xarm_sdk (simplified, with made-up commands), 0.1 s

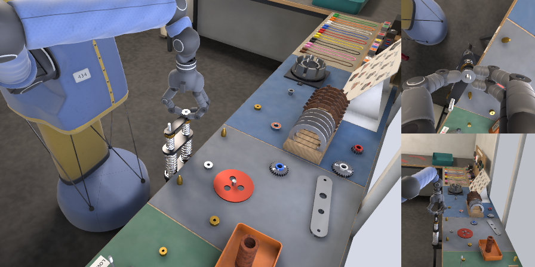R 639 -23 144, 0 0 -100, 93 38 0, 20, tips 0 -24 159, 15 19 160, -15 18 160. Base. Camera 1089 -664 782, -38 63 -68, 84 54 3
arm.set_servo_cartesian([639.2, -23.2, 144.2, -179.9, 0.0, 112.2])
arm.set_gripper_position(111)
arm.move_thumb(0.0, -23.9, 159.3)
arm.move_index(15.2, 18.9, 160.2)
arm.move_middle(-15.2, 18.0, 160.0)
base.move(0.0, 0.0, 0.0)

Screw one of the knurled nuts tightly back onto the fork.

arm.set_servo_cartesian([638.4, -24.0, 144.1, -179.9, -0.1, 116.8])
arm.set_gripper_position(101)
arm.move_index(15.2, 19.0, 160.3)
arm.move_middle(-15.2, 18.1, 160.1)
base.move(0.1, 0.0, 0.0)
